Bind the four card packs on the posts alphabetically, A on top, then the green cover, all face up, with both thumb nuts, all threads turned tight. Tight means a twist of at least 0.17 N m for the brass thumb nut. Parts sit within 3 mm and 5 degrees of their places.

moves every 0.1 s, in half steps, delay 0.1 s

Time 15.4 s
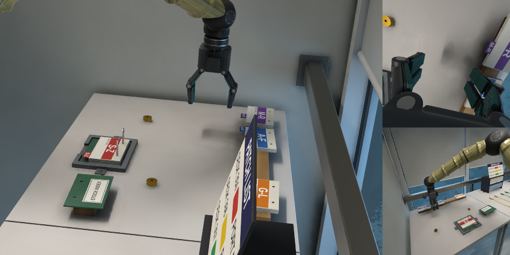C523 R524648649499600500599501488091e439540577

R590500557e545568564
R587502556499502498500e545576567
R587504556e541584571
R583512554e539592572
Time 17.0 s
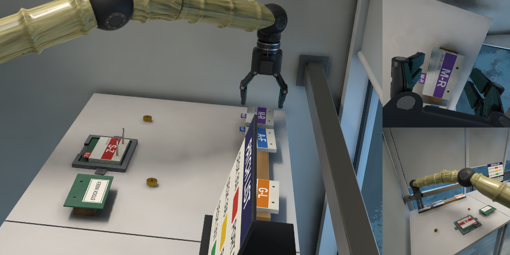C523 R559657671500600500599500487091e458581608

R500532500
R500516500
R498506501
hold
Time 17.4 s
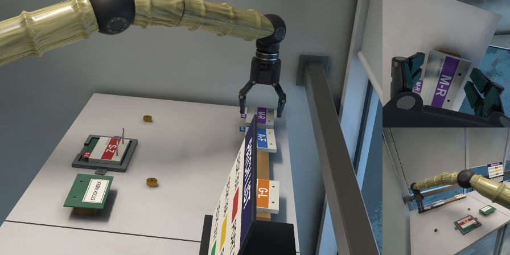C523 R559663671500600500599500487091e459583608

R500498500500500500478
hold
R500500500
hold
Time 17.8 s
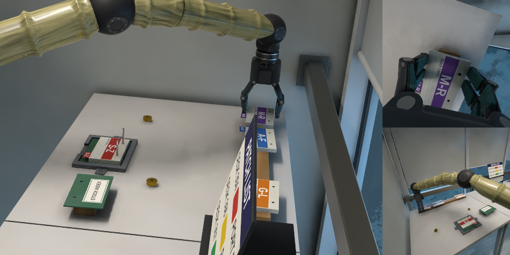C523 R559663671500600500599500487076e459583609

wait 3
R500500500499500498504
hold
R500500500500500500500
hold
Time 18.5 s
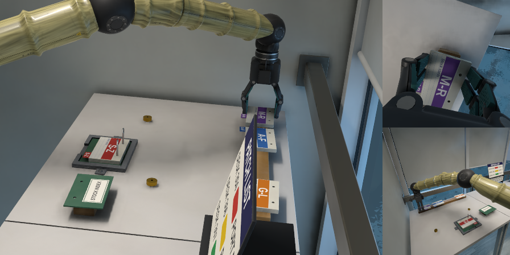C523 R559663671500600500599499487076e459582609

hold
hold
R498476501
R495450498
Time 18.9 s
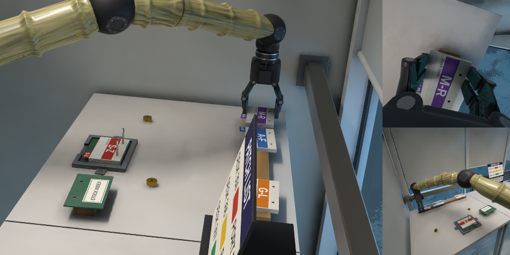C523 R559663671500600500599500487076e459583608

R481428490
R462428478e479424459
R439452461e471406433
R417482451e461398423
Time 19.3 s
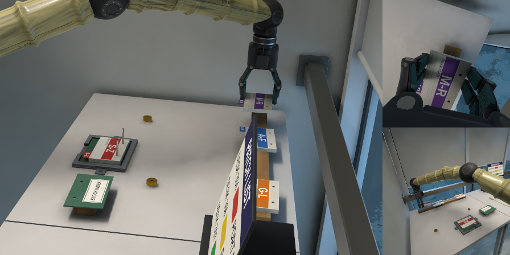C523 R555650669501600499599499487076e456571604

R408496447e458404425
R406498448499498503500e455414429
R405500446e454424434
R407500445e452432440
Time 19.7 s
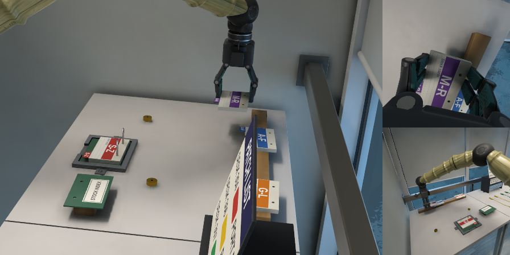C523 R536648658501600500599499487076e446550588

R408500447e451438443
R409500448e450444444
R409500448501498502500e449448446
R408498447e447450447
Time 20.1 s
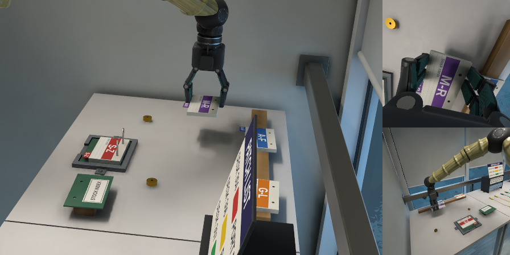C523 R516648646501600500599499488076e435536575

R408498447e448454449
R408500447e447458452
R408500447e446460453
R406500448e444462454
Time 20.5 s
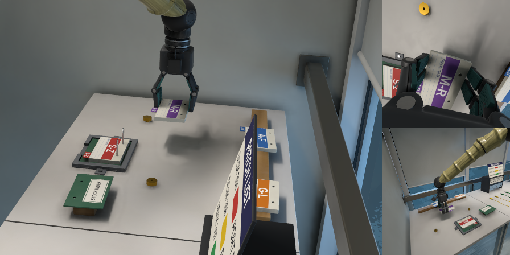C523 R496648635501600500599499489076e423525564

R408500447498498501500e442466455
R410502447e442470455
R411506449e444474458
R419510454e451478466
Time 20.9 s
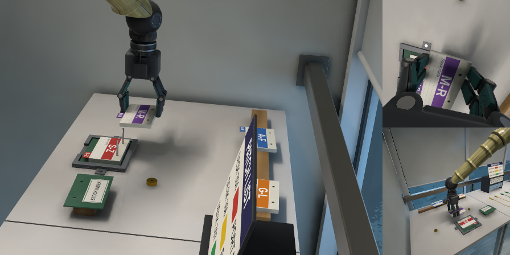C523 R475648623501600500599499489076e409517554

R436518465
R458522475499500503500
R480514489
hold
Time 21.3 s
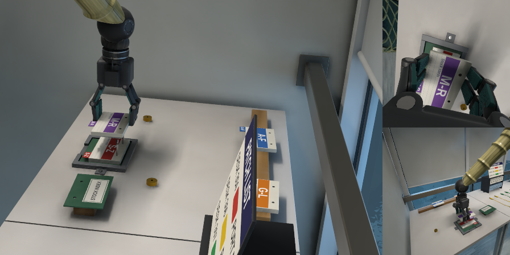C523 R461652615501600500599499490076e401513549

R500500500
hold
hold
hold
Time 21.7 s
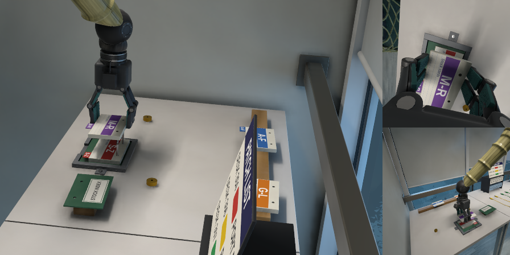C523 R460652615500600500599500490076e401513549

R499502503
R499506503
R501510502500498500500
R501510502
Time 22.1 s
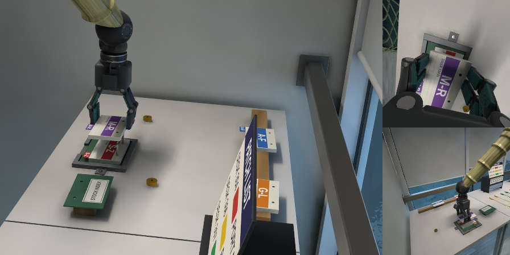C523 R460653615500600500599500490076e402513549

R500508500
R498506501
R498506501
R500508500
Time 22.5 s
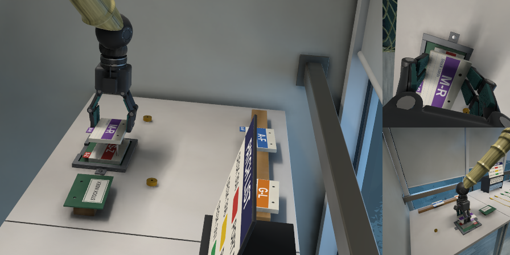C523 R460655615500600500600500490076e403514550

R500508500
R500508500
R500510500e508504502
R499510503e510504501
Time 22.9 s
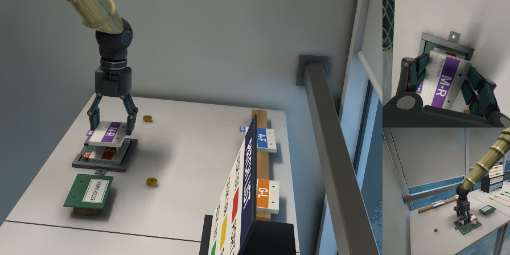C523 R461657615500600500600500490076e404514551

R501510502
R500512500
R498512501
R498510501
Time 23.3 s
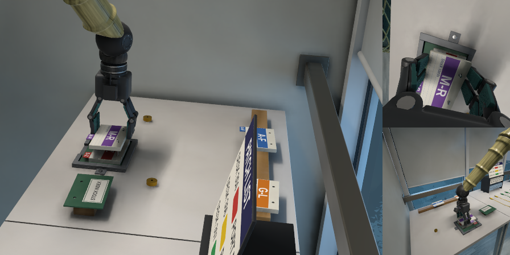C523 R461660615500600500600500490076e406515552

R500510500
R500510500
R500510500
R500510500
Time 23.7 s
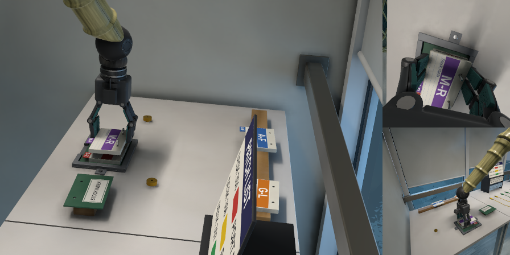C523 R460662615500600500600500490076e408516553

R500510500
R500510500
R500510500
R500508500e507506501
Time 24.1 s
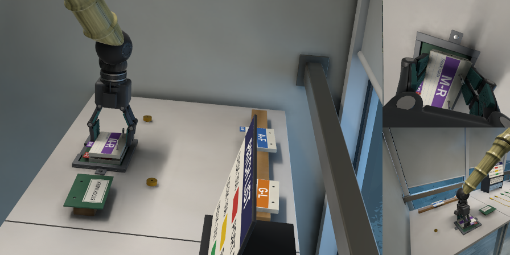C523 R460665615500600500600500490076e409516555

R500506500500500500512
R500504500
hold
hold
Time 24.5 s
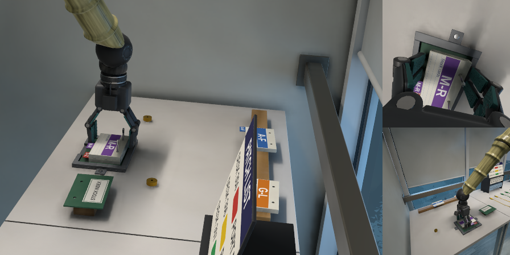C523 R461666615500600500600500490088e410517555

hold
hold
R500476500
R502448499e469486474
R508424493e459484456
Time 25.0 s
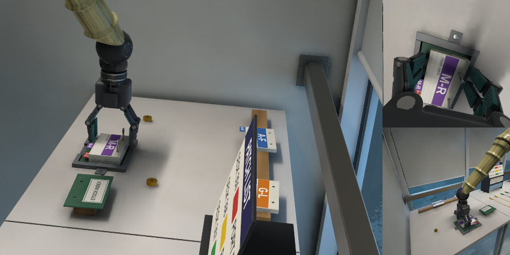C523 R461662615500600500600500490088e409516554

R521420484e460490449
R547444462e484504447
R570474442498502501500e511520450
R583496432e525528456
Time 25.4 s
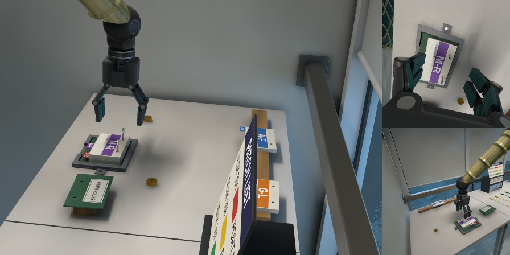C523 R468648609500600500600500490088e402515544

R583502432500502500503e528530461
R582500433e528530464
R583500432e528532468
R583502432e529532470
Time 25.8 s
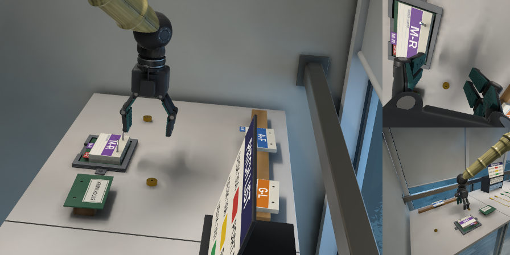C523 R486648594500600500599500489088e407521534

R582500433499502498500e530532472
R582500433e532534475
R584500434e532536479
R583502435497502499500e533536481
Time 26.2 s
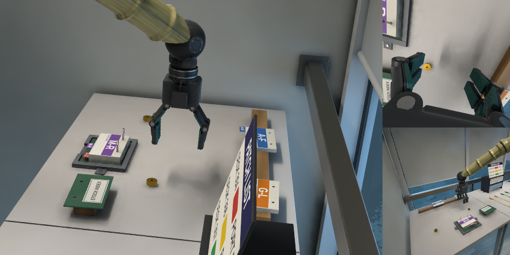C523 R504648579500600501599500488091e414529527

R582500433e534538483
R582500433e533538486
R583500435499500498503e535540489
R583502435499502498500e536542491
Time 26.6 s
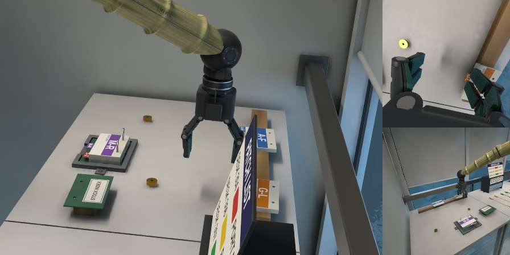C523 R522648564499600500599501488091e422538523

R582504433e538544494
R579510437e542548497
R571518443e541548500
R554526458e535542501
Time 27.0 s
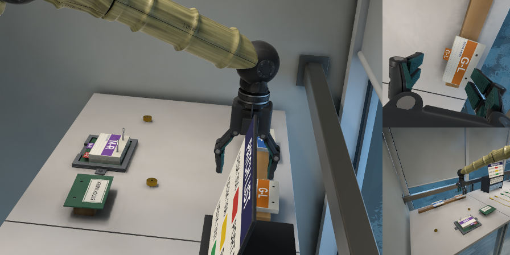C523 R540650550499600500599501487094e430548521

R535526473
R517514490
hold
R499498503
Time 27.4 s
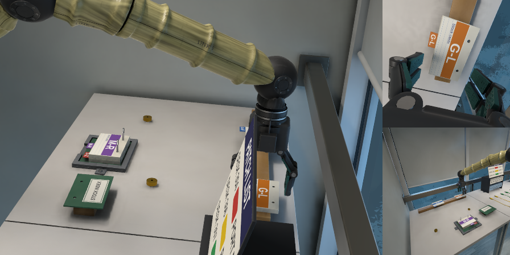C523 R547654544500600500599500487094e436555521

hold
R501502502500500500497
R503516505
R504532507
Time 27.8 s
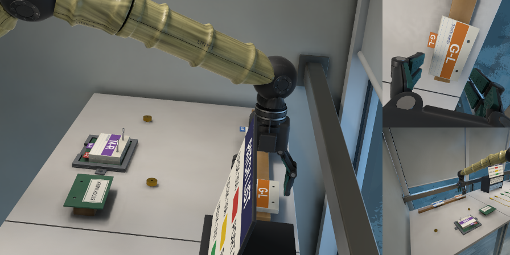C523 R547655544500600500599500487091e436555521

R503538505
R499532503
R498516501
hold
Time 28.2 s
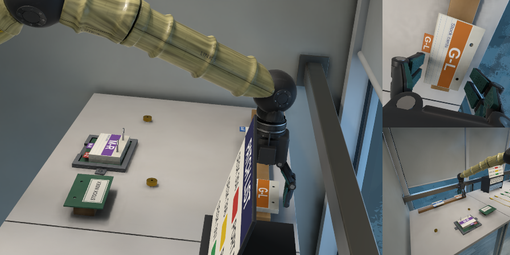C523 R547662545500600500599500487091e439558522

hold
R500498500500500500478
hold
hold
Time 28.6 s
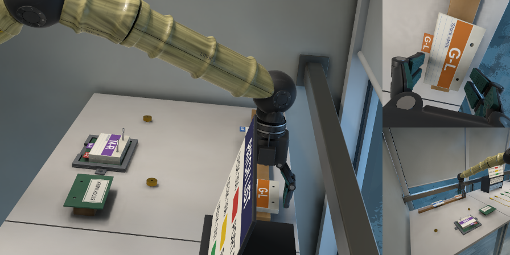C523 R547662545500600500599500487087e439558522

hold
hold
hold
hold
R498500501500500500504
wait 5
R500476500e493494495
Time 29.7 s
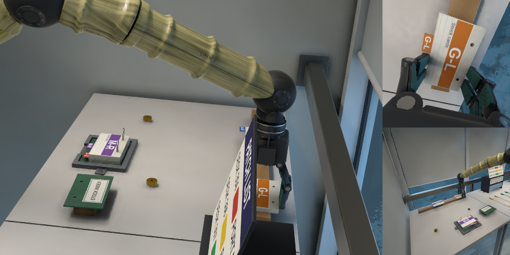C523 R547662545500600500599500487076e439558522

R497450502e484482495
R480430514e471462498
R457430529e460450498
R435454544e451446495
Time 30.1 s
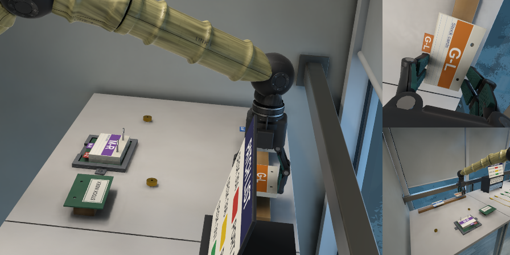C523 R544651547500600500599500487076e435554521

R417484552e450448494
R408498557e451450495
R409500559501498502500e453454499
R407500560e455456502
